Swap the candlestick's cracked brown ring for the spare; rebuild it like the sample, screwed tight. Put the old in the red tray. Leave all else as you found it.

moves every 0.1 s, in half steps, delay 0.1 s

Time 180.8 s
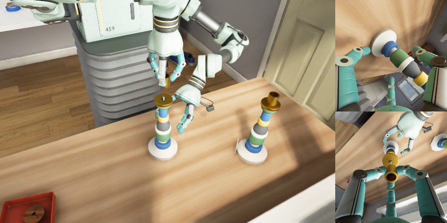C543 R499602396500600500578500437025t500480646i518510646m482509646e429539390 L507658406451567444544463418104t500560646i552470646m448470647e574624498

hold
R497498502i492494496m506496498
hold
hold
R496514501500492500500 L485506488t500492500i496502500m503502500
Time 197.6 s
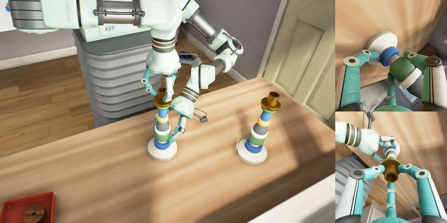C543 R498615396500600500446500416035t500474646i522513647m478513647e429550385 L502666400451567444543462418065t500540646i535480647m465480647e568630492

R498498501502344499500
R498498501500344500500
R498498501502344499500
R498498501500344500500
R497498499500352500500
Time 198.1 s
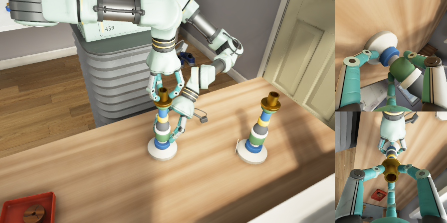C543 R498615396500600500545500411035t500474646i522513647m478513647e429547386 L502666400451567444543462418065t500540646i535480647m465480647e568630492

R497500499500390500500
Li528486499
hold
hold
hold
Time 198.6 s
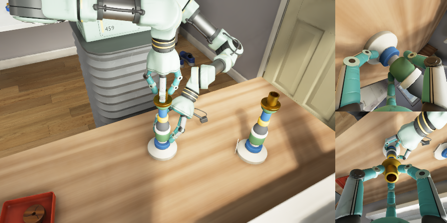C543 R498615396500600500587500450035t500474646i522513647m478513647e429546387 L502666399452567444543462418065t500540646i535480647m465480647e568630492

Li528486500
Rt500504500i495497499m504498500
R500496500t500505500
R502496499501502497500i495497500m504497500
R502496499501504497500t500505500i500501500m504497500
R500496500t500499500i500501500m505497500
